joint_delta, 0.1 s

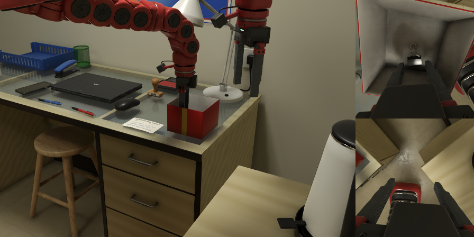R joints 23 33 -22 0 6 -33 21, 696 -78 268, 0 0 -100, 0 -100 0, 80. L joints -19 23 19 1 14 -26 -51, 657 278 51, 0 -1 -100, -50 -87 0, 42. Torso joints 741. Camera 322 -812 544, 25 88 -41, 96 -27 1

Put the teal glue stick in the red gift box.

L386506580504535481464500
